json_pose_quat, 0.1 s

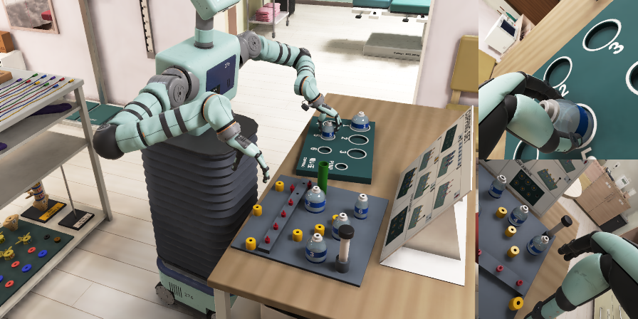R 428 -366 232, 0 0 -100, 100 0 0, 81, tips 13 -10 103, 18 89 104, 3 90 105. L 416 262 54, 1 -3 -100, -91 -42 0, 39, tips 13 -12 105, 20 -63 106, 5 -63 105. Base. Camera 955 -1255 925, -45 72 -53, 86 51 -3
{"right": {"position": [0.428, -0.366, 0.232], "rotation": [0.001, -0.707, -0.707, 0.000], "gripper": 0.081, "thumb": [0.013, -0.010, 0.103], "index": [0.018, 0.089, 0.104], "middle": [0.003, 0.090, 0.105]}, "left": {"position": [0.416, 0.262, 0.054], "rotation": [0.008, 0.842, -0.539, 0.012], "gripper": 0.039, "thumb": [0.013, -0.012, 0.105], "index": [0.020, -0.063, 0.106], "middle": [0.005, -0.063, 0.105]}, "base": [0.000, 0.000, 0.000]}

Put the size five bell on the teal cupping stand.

{"left": {"position": [0.416, 0.262, 0.053], "gripper": 0.024, "thumb": [0.013, -0.023, 0.103], "index": [0.020, -0.058, 0.105], "middle": [0.005, -0.058, 0.104]}}
